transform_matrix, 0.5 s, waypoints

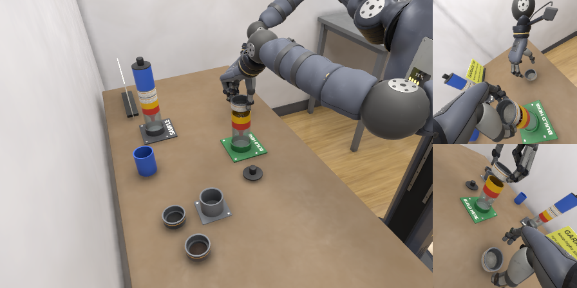R 358 -476 73, 0 0 -100, 92 39 0, 71, tips 15 3 124, 24 90 125, 6 90 125, -10 40 66, -21 39 59. L 446 -295 174, 0 0 -100, -17 99 0, 51, tips 15 -13 124, 24 -78 125, 6 -79 125, -10 -42 56, -22 -42 51. Camera 781 387 630, -27 -73 -63, -92 38 -5
right matrix: -0.393 0.919 -0.001 0.358 0.919 0.393 0.003 -0.476 0.003 0.000 -1.000 0.073; gripper: 0.071; thumb: 0.015 0.003 0.124; index: 0.024 0.090 0.125; middle: 0.006 0.090 0.125; ring: -0.010 0.040 0.066; little: -0.021 0.039 0.059
left matrix: -0.985 -0.171 -0.001 0.446 -0.171 0.985 0.001 -0.295 0.001 0.001 -1.000 0.174; gripper: 0.051; thumb: 0.015 -0.013 0.124; index: 0.024 -0.078 0.125; middle: 0.006 -0.079 0.125; ring: -0.010 -0.042 0.056; little: -0.022 -0.042 0.051

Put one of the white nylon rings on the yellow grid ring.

right matrix: -0.394 0.919 -0.003 0.357 0.919 0.394 0.003 -0.475 0.004 -0.002 -1.000 0.027; thumb: 0.015 0.004 0.124; middle: 0.006 0.089 0.125
left matrix: -0.985 -0.172 -0.001 0.447 -0.172 0.985 0.002 -0.295 0.001 0.002 -1.000 0.150; gripper: 0.036; thumb: 0.016 -0.031 0.122; index: 0.023 -0.069 0.124; middle: 0.006 -0.070 0.123; ring: -0.010 -0.043 0.056; little: -0.021 -0.041 0.051
